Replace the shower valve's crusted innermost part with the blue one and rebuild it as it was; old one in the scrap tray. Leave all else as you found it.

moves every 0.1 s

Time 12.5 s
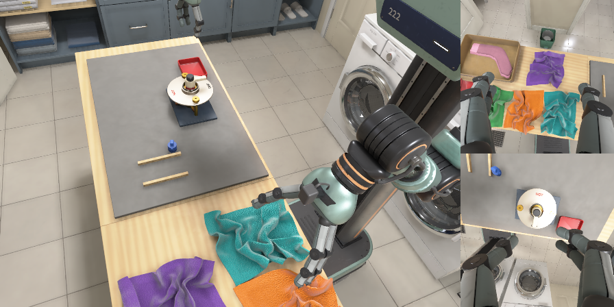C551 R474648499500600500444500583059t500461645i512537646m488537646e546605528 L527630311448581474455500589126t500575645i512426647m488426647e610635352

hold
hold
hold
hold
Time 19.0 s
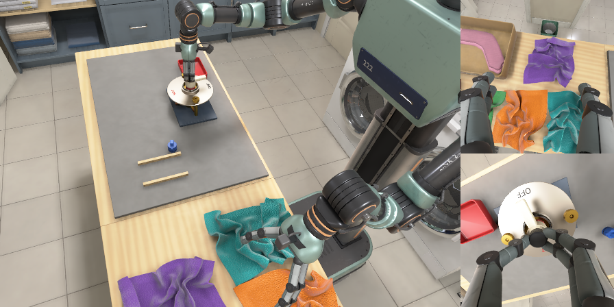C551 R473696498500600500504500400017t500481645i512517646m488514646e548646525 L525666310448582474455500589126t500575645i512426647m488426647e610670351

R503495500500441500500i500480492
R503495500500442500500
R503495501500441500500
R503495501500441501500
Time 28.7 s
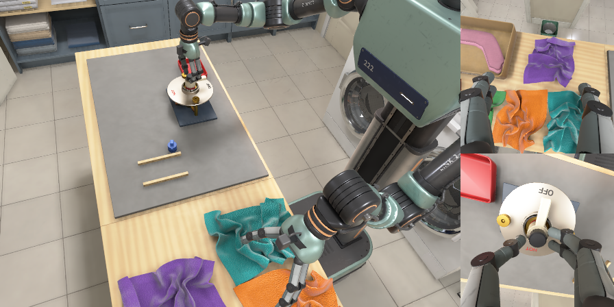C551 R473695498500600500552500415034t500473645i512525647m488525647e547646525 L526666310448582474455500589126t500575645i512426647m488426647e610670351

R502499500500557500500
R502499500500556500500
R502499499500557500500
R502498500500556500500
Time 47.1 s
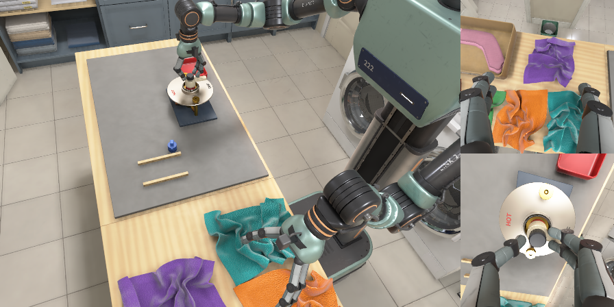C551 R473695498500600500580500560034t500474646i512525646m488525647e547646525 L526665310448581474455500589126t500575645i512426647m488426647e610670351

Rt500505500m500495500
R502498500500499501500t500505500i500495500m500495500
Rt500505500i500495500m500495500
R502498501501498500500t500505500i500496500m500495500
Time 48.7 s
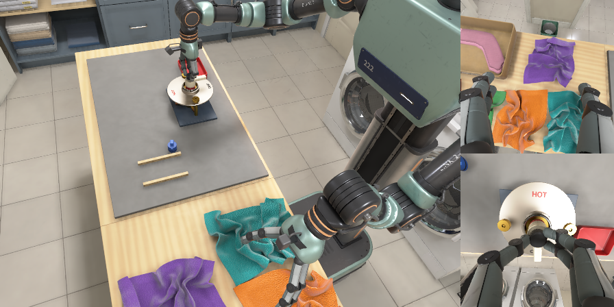C551 R473695498501600500445500583018t500481646i512517646m488517647e547646525 L526665310448582474455500589126t500575645i512426647m488426647e610670351

R501497500500444501500
R502497500500443500500
R501497500500443500500
R501497500500443500500
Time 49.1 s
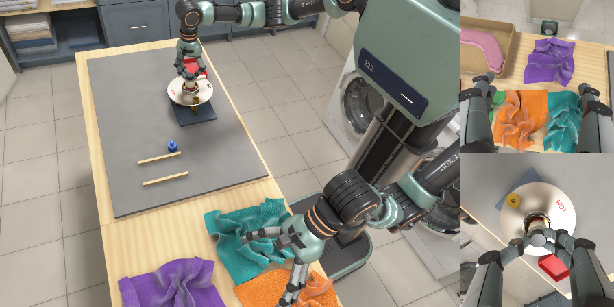C551 R473694498500600500402500519018t500481646i512517646m488517647e547646525 L526665310448581474455500589126t500575645i512426647m488426647e610670351

R501497500500444501500
R501497500500443501500
R501497500500443500500
R501497499501444500500
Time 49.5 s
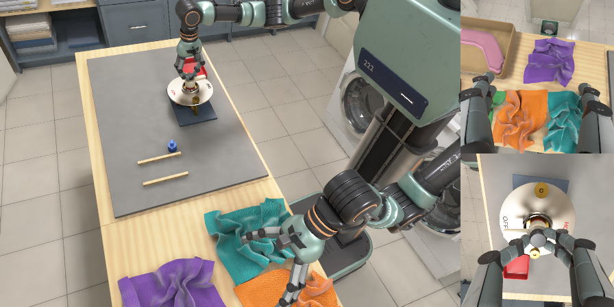C551 R473694498500600500418500443018t500482646i512517646m488517647e547645525 L526665310448581474455500589126t500575645i512426647m488426647e610670351

R502497499500443500500
R502496499500443500500t500514494i500490496m500489495
R502496499500442500500t500512495i500491497m500490496
R502497499500443500500i500492497m500491496
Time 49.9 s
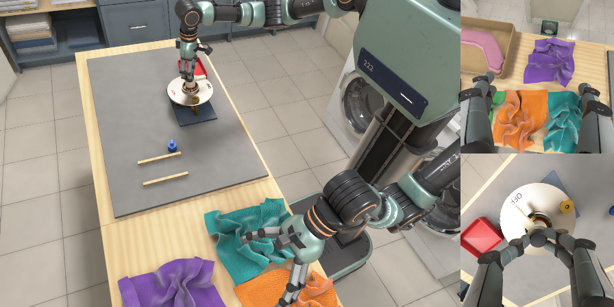C551 R473694498500600500486500401019t500481646i512517646m488517647e547646525 L526665310448582474455500589126t500575645i512426647m488426647e610670351

R502497499500444500500t500513495i500491497m500490496
R502496499500444500500t500512495i500492497m500491496
R502497500500443500500t500512495i500491497
R501499500500444500500t500514494i500490496m500489496
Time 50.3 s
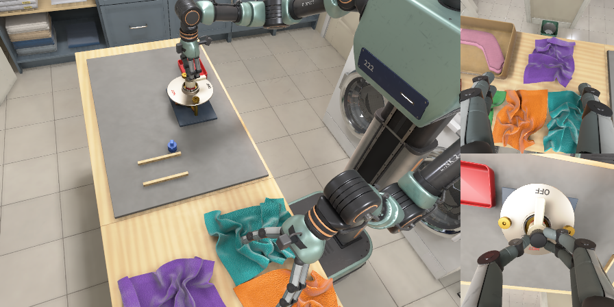C551 R473694498500600500553500415019t500481646i512517646m488517646e547645525 L526665310448581474455500589126t500575645i512426647m488426647e610670351

R501500500500443500500t500516494i500489496m500488496
R502499500500443500500i500488496m500487496
R502498500500443500500
R502498500500446500500
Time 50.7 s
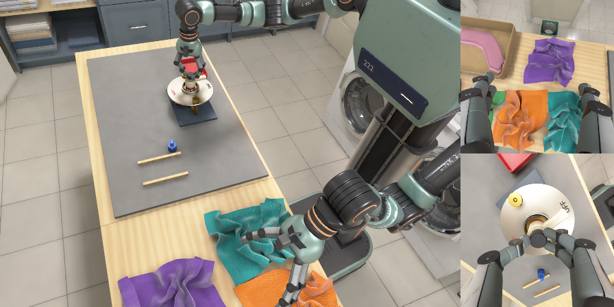C551 R473694498500600500599500489018t500482645i512517646m488517647e547645525 L526666310448582474455500589126t500575645i512426647m488426647e610670351

R502498499500465500500
R502498500500487500500
hold
hold
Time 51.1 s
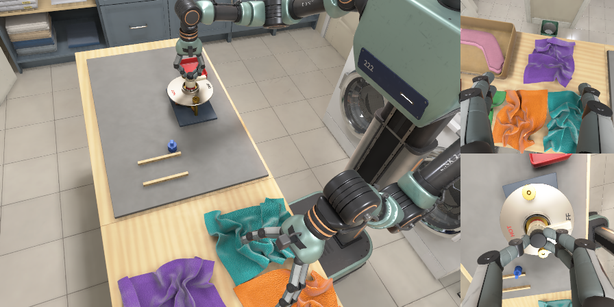C551 R473693498500600500598500520018t500481645i512517646m488517647e547645525 L526666310448582474455500589126t500575645i512426647m488426647e610670351

R502493500
R503487499500501500500
R507487496500509501500
R514492493500518500500
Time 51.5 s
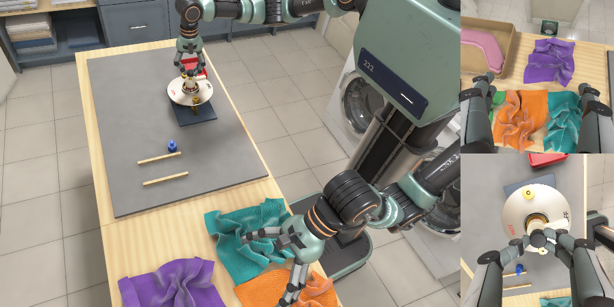C551 R474690497500600500599500515018t500481645i512517646m488517647e547643527 L526665310448581474455500589126t500575645i512426647m488426647e610670351

R523497490500528500500
R529502486500534500500
R535510483500538500500
R540516480500539500500
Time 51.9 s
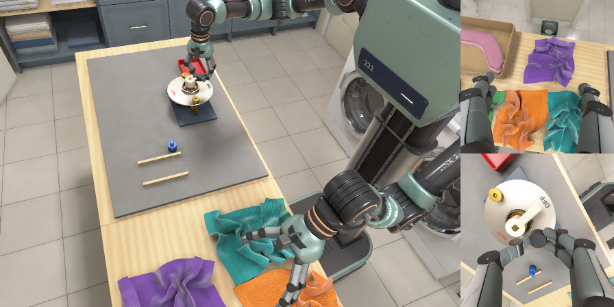C551 R482691493500600501597500477018t500481645i512517646m488517647e552641533 L526665310448581474455500589126t500575645i512426647m488426647e610670351

R542522479499538500500
R541527480499538500500
R537531482499539500500
R533534484500538500500
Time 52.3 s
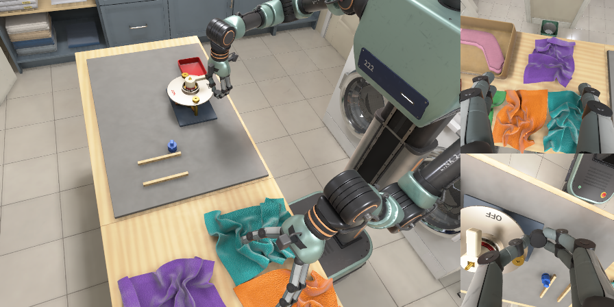C551 R499701484500600500571501430018t500481645i512517646m488517647e561645535 L526665310448581474455500589126t500575645i512426647m488426647e610670351

R525535487500532500500
R518535491500525499500
R510533495500514500500
R504531498500505500500
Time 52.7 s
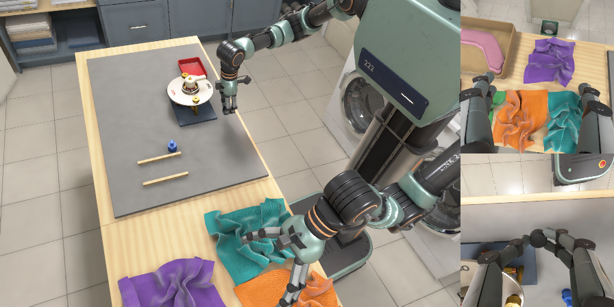C551 R508718479500600500535500406018t500481645i512517646m488517647e571658527 L526665310448582474455500589126t500575645i512426647m488426647e610670351

R501526500
R501521501
R501513500
R501506500
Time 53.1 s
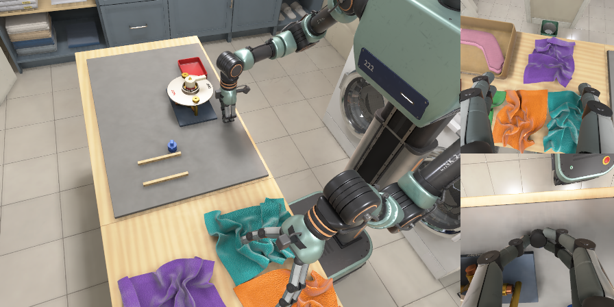C551 R508727479500600500534500406018t500481645i512517646m488517647e575663522 L526665310448582474455500589126t500575645i512426647m488426647e610670351

R501502500
hold
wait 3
R501499500
R500499500
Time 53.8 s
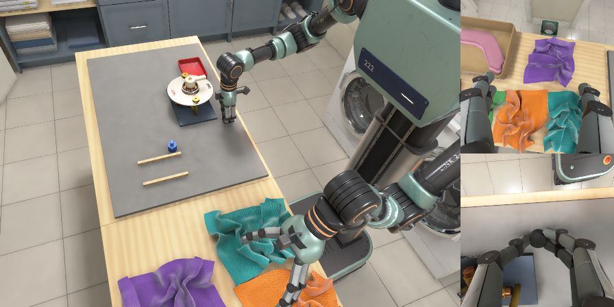C551 R508728479500600500535500406018t500481645i512517646m488517647e575664522 L526666310448582474455500589126t500575645i512426647m488426647e610670351

hold
hold
hold
R501500500t500508497i500494498m500493498
Rt500501500i500499500m500499500
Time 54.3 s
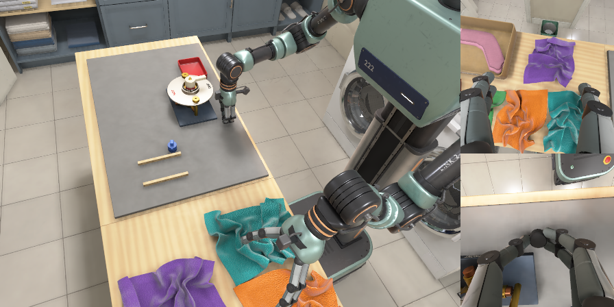C551 R508728479500600500535500406019t500481645i512517646m488517647e575664522 L526665310448581474455500589126t500575645i512426647m488426647e610670351

Rt500498500i500502500m500502500
R501499500t500497500i500503500m500503500
Rt500497500i500504500m500504500
R501498500t500492500i500508500m500509500
R501497500t500485500i500516500m500516500
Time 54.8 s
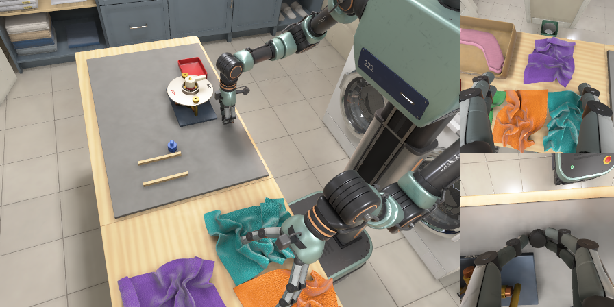C551 R508728479500600500535500406028t500476646i512522646m488522647e575664522 L526666310448582474455500589126t500575645i512426647m488426647e610670351

R501495500t500483500i500518500m500518500
R501487500
R501478500
R501470500
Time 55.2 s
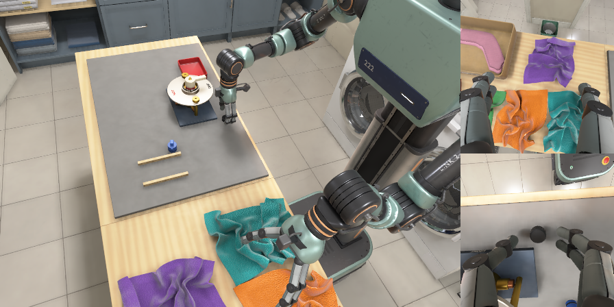C551 R508723479500600500534500406061t500460646i512538646m488538647e573661524 L526665310448581474455500589126t500575645i512426647m488426647e610670351

R500465500
R494460499
R485458498
R474459498
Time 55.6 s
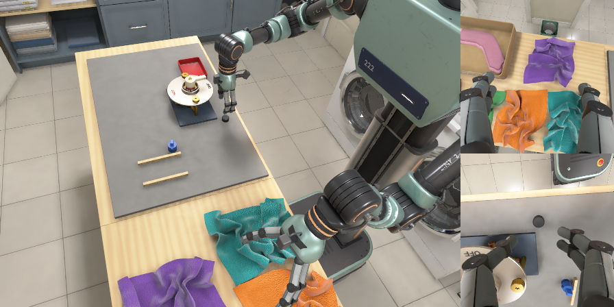C551 R506710479500600500534500406062t500460646i512539646m488539647e565653530 L526665310448581474455500589126t500575645i512426647m488426647e610670351

R466464500
R460468506
R460473511
R461478519
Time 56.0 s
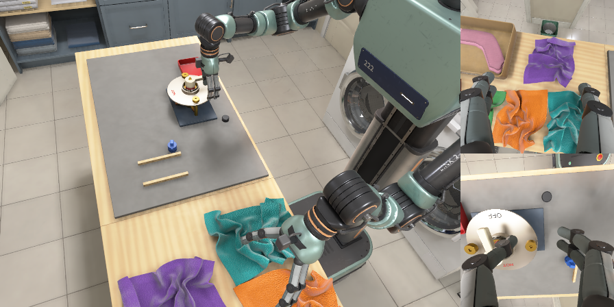C551 R491696480500600500534500406062t500460646i512539646m488539647e553651525 L526666309448582474455500589126t500575645i512426647m488426647e610670351

R466486524
R471492529
R477497529
R484502525
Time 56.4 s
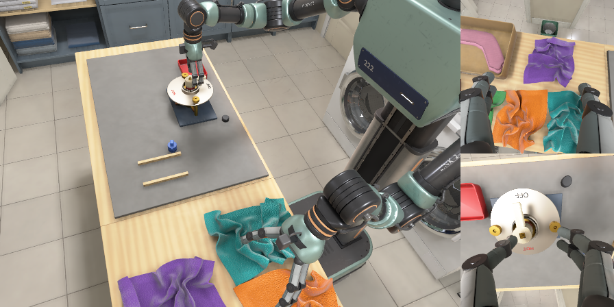C551 R476691493501600500535500406062t500460646i512539646m488539647e547646525 L526665310448581474455500589126t500575645i512426647m488426647e610670351

R490504519
R495503511
hold
hold
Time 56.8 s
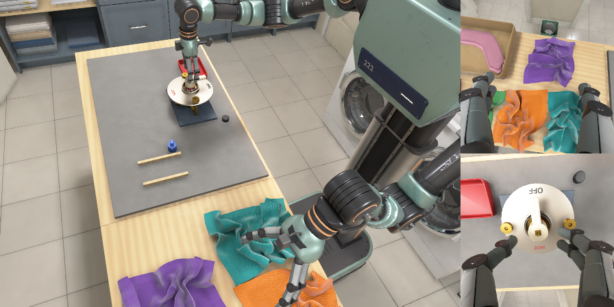C551 R472692498500600500535500406062t500460646i512539646m488539647e546645525 L526665310448581474455500589126t500575645i512426647m488426647e610670351

hold
R502499500
Rt500504500i500496501m500496500
R502502500500499500500t500505499i500495500m500495499
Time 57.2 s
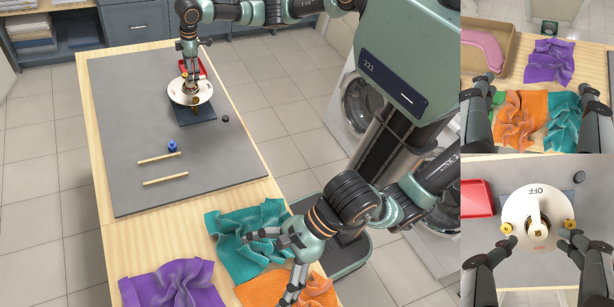C551 R473693498500600500535500406060t500461646i512538647m488538647e547645525 L526665310448582474455500589126t500575645i512426647m488426647e610670351

R502505499500497500500t500505500i500495500m500495500
R503508499500495501500t500505500i500495500m500495500
R503510499500495501500t500505500i500495500m500495500
R502512500t500505500i500495500m500495500
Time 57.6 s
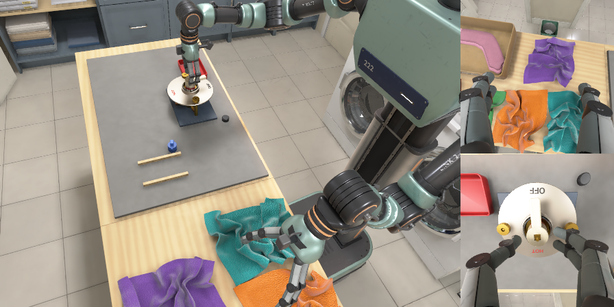C551 R473697498500600500540500408048t500467646i512532647m488532647e548646525 L526665310448581474455500589126t500575645i512426647m488426647e610670351

R501512500t500505500i500495500m500495500
R501510499t500505500i500495500m500495500
R502506499t500505500i500495500m500495500
R502503500t500505500i500495500m500495500
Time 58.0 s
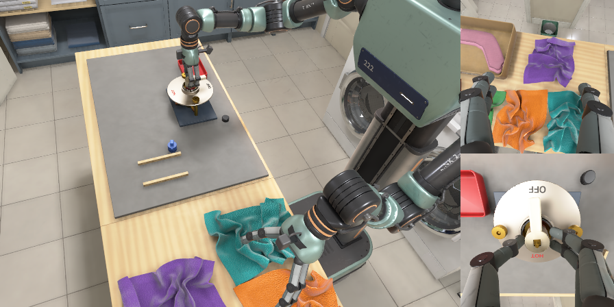C551 R473701498500600500540500408037t500473645i512527647m488526647e548648523 L526666310448582474455500589126t500575645i512426647m488426647e610670351

Rt500505500i500495500m500495500
Rt500499500i500495500m500495500
Rt500499500i500495500m500499500
Rt500508498i500495499m500495499
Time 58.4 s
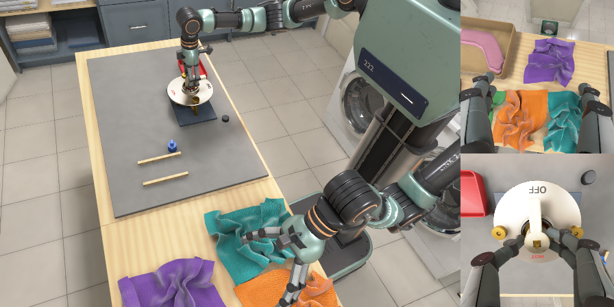C551 R473701498500600500540500408033t500473646i512523647m488524647e548649523 L526665310448581474455500589126t500575645i512426647m488426647e610670351

Rt500523492i500487495m500486495
R501497500t500528488i500483493m500481493
R501488500t500525489i500482493
R502477499t500527489i500480493m500479493
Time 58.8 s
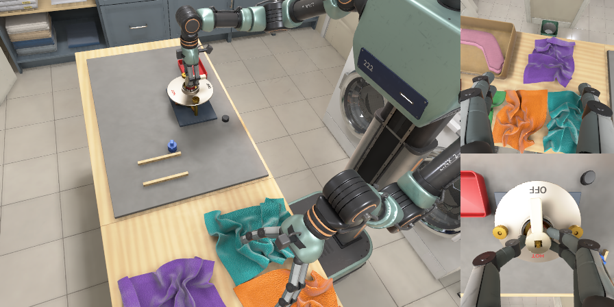C551 R473700498500600500540500408029t500477645i512522646m488523647e548648524 L525666310448582474455500589126t500575645i512426647m488426647e610670351

R502468499t500529487i500477491m500476491
R502466498t500532484i500475489m500474489
R505470494t500533483i500473489m500472489
R508482489
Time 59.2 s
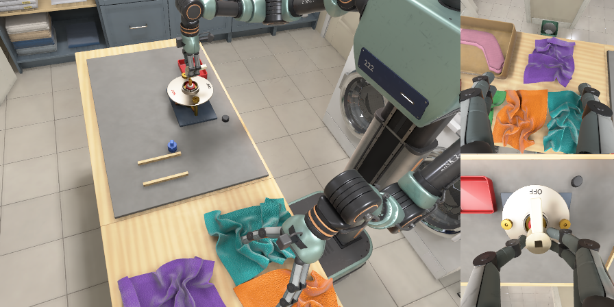C551 R473688497499600500540501408028t500477645i512522646m488523646e546643527 L526665310448581474455500589126t500575645i512426647m488426647e610670351

R510496483500501500500
R513504477
R517509471500502499500
R520511466
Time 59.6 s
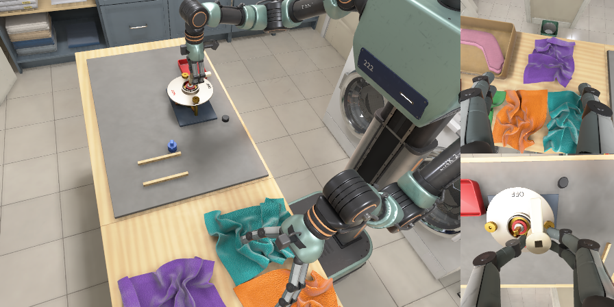C551 R479690486500600500538500408028t500477645i512522646m488523646e547648523 L526665310448582474455500589126t500575645i512426647m488426647e610670351

R522515463500502500500
R522519462
R521524462499501500500
R520527464499501500500
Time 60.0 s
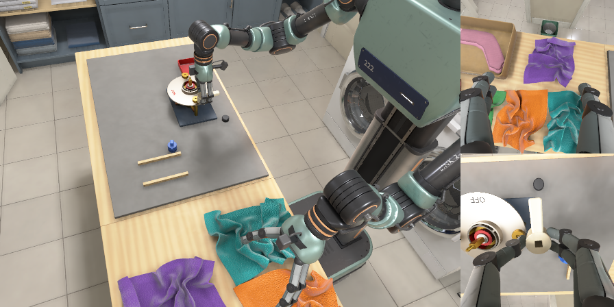C551 R487699470500600500537500407028t500477645i512522646m488523646e552660512 L526665310448582474455500589126t500575645i512426647m488426647e610670351

R518530468500502500500
R516531473
R512532480500501500500
R509533486
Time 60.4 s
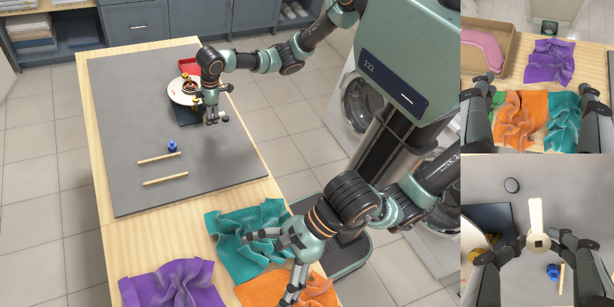C551 R492713460500600500535500406028t500477645i512522646m488523646e560671498 L526666309448582474455500589126t500575645i512426647m488426647e610670351

R505531493
R502528498
R501523500
R501518500
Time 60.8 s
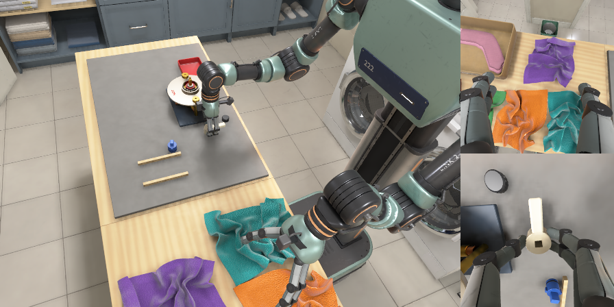C551 R493723459500600500535500406028t500477645i512522646m488523646e564673494 L526665310448581474455500589126t500575645i512426647m488426647e610670351

R501512500
R501506501
R501502500
hold
